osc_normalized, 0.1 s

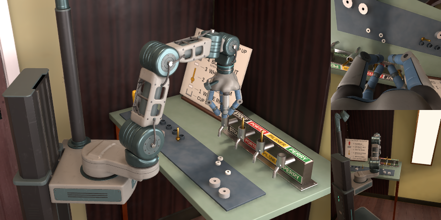R 489 180 203, 1 0 -100, -7 100 0, 22, tips 0 -21 158, 21 0 158, 0 21 157, -21 0 157. Base. Camera 382 -1356 1011, -6 88 -46, 100 6 -2

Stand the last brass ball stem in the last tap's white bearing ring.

[-0.119, 0.068, -0.022, 0.000, 0.000, 0.000, 0.72, 0.000, 0.000, 0.000, 0.000, 0.000, 0.000, 0.000, 0.000, 0.000, 0.000, 0.000, 0.000, 0.000, 0.000, 0.000]
